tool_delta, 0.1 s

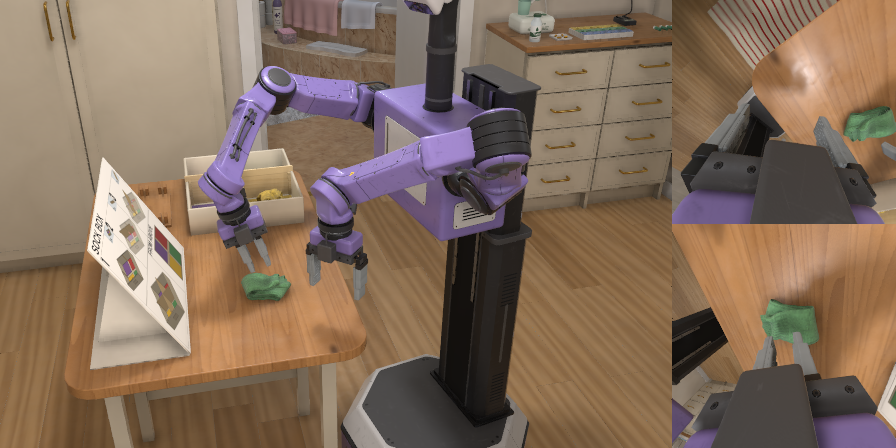R -182 837 1348, 30 95 6, -93 30 -20, 26. L -9 811 1215, 0 100 0, -86 0 51, 94. Base. Camera 917, -1 48 88, 100 1 0

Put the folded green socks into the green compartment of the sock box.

R501499496485497483500 L500500500 B500500500
